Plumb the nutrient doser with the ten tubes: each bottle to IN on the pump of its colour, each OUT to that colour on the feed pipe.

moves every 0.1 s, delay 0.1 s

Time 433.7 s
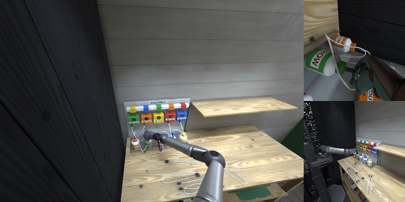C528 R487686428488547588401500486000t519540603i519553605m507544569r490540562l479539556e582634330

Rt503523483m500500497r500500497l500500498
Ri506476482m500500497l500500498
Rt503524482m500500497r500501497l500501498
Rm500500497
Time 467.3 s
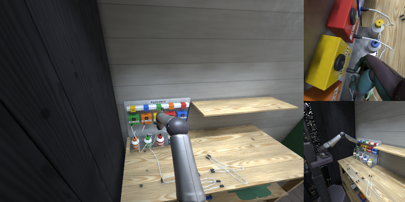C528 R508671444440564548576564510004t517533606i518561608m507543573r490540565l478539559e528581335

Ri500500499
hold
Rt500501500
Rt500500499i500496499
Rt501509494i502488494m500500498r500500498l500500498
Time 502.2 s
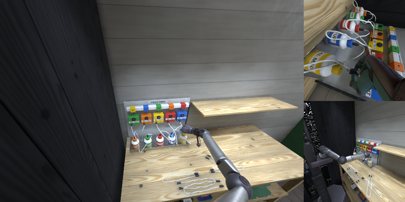C528 R579682440511553584401500513001t518536607i519557609m507546561r490544554l478543549e601646307

hold
Rm500499501r500500501l501500501
hold
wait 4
R499498499t502516490i504483489
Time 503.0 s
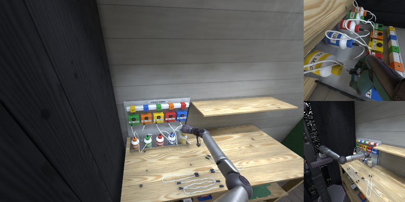C528 R579682440511553584401500513001t518535607i519557609m507545562r490544556l478542551e601646307

Rt502515491i503484490e501494502
Rt501514492i503484491e502490502
R500501499502500500500t501513493i503485492
R500505498508500500500
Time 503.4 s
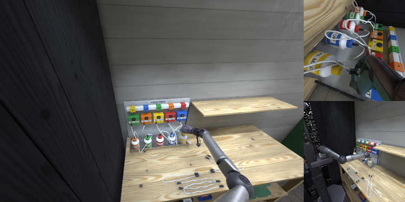C528 R579682440511553584401500513001t518535607i519557609m507545562r490544556l478542551e602644307

R500509497513500500500e499527488
R501511496516500500500i502486492e497534485
R502510496516500500500e496531487
R501508497i502486491e495523492
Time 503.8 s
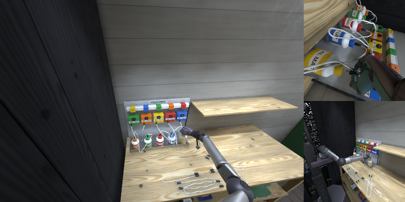C528 R579684439511541591401498513001t517535607i520557610m507545562r490544556l478542551e602650304

R500505498t502513493e496513497
R500502499e498505500
hold
hold
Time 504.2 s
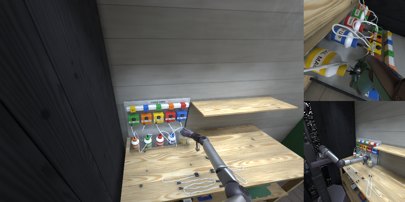C528 R580686439511534593401497513001t517535607i519557610m507545562r490544556l478542551e601656301

hold
hold
R499500499
R499501499e500498501
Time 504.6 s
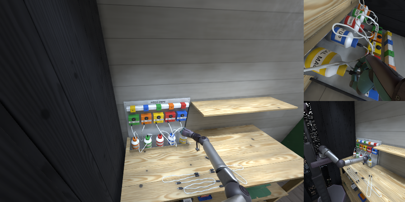C528 R580686439511534593401497513001t517535607i519557610m507545562r490544556l478542551e601656301

R499503499e500498501
R499503499
R499503499500500501500
R500502498t502513492e500500500
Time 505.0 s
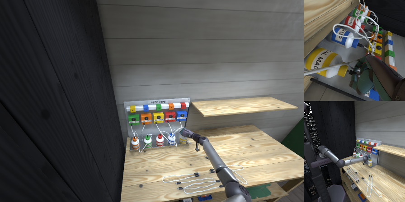C528 R580687439511534593401497513001t517535607i519557610m507545562r490544556l478542551e601656302

R500502498501500502500t502516491i503484489e501499500
R500502497501500502500t503518489i504482487e502497499
R500502497501500503500t503520488i504480486
R500503496500500503500t504522486i505478484
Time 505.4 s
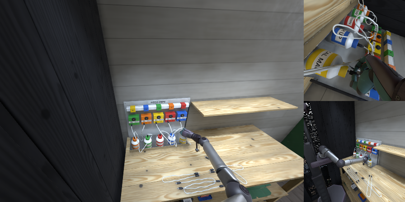C528 R580687439510534594401495512001t517535607i518557610m507545562r490544556l478542551e601655301

R500503497500500503500t504524484i506477482e499503500
R500504499500500504500e499501501
R500504499e499500502
R500504499500500502500e499500502
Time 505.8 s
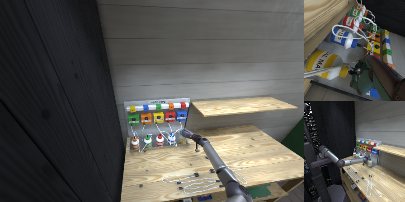C528 R580688439509534594401490513001t516535607i518557610m507545562r490544556l478542551e601656301

R500503499e499500501
Re499501501
hold
hold
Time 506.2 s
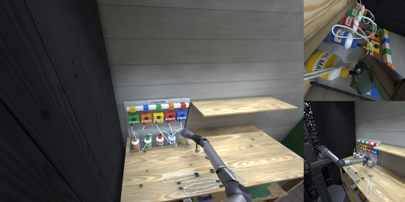C528 R580688439508534594401489512001t516535607i518557610m507545562r490544556l478542551e601656302

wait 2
R500503498t506528479i507472476
R499505498500500499500t506529478i507472475
R499506498500500498500t506529477
R499506498500500497500t506529477i507471474
R499506499
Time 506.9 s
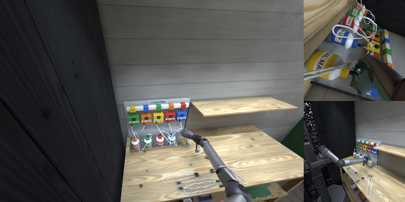C528 R580689439509534594401490513000t515536607i518558610m507545562r490544556l478542551e601656302

R499505499499500498500
R498502499498500493500
R497499499498500489500t507528478i508470474m500500501
R497499499499500489500t506522485i506476482m500499503r500499502l500499501
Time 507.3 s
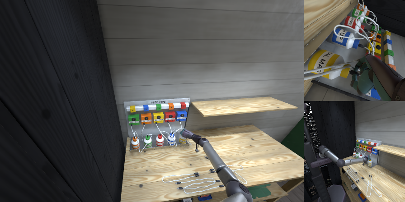C528 R580689439510534593401495513000t515537607i518558610m507545562r490544556l478542551e601654302

Rt503508495i502491492m500498507r500497504l501498505
R499499498t502497500i500503497m500500508r500498506l501497506
Rt501495500i500505498m499501507r500499504l501498507
Rt501495500m499500506r500500502
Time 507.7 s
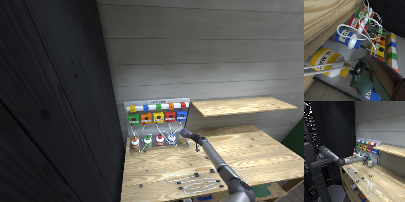C528 R580689439513534593401503513001t517535606i518560608m507544569r490541561l479539556e603651302

Ri500503500r500500502l500500502
Rt500499500i500502500m500500502l500500501
R499498500499500500500m500500501r500500502
R500491502492501503500t500501500r500500502
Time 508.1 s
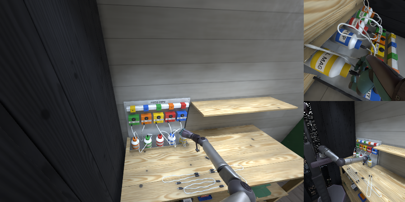C528 R580689439513534593401503513007t518531607i518563608m506544574r490541563l478539559e603651302

R500484504487502505500r500500502
R501484504488503504500i500499500
Rr500499502
R499495500497501501500i500498500
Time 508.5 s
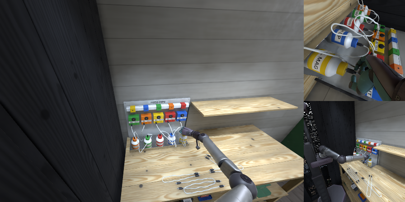C528 R580686440513545588401500515006t518532606i518563607m506543574r490541565l478539559e603642305

Ri499499500
Ri499499500r500500501
Rt500504500i500495501
hold
Rt500504500i501495500r500501500
